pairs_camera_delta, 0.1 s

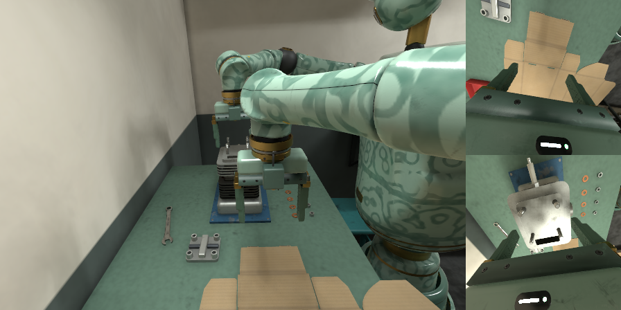R 13 -39 733, 7 92 38, 100 -5 -6, 105. L 70 108 449, 6 92 38, 100 -4 -7, 97. Base. Camera 458, -6 -92 -38

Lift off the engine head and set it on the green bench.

R: position x=+1 y=+15 z=+6 rotation rx=-0.1 ry=+0.0 rz=+0.1 | L: position x=+1 y=+0 z=+0 | base forward=+0 left=+0 turn_left=+0.0
